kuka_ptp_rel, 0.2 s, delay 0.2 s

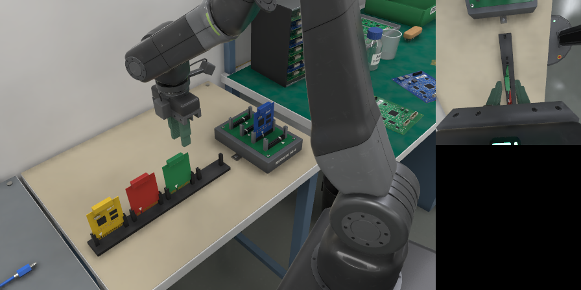R joints -4 28 95 0 56 -71, 495 -39 172, 0 -1 -100, -97 26 0, 28. Torso joints 504. Camera 13 491 733, 45 -62 -64, -83 -55 -5

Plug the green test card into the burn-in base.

PTP_REL {A1 -0.34, A2 0.42, A3 0.03, A4 0.00, A5 -0.45, A6 0.34}
